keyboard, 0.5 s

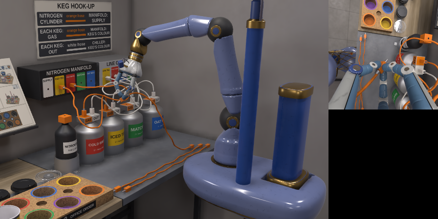R -159 366 1574, -30 93 -22, -53 2 85, 8, tips 0 -14 146, 4 3 141, -14 8 146. Base. Camera 702, 1 26 97, 100 -2 0

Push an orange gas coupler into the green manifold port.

> a41 r17 w77 i9 e21 j8 x7 thumb 0 1 0 index 1 0 1
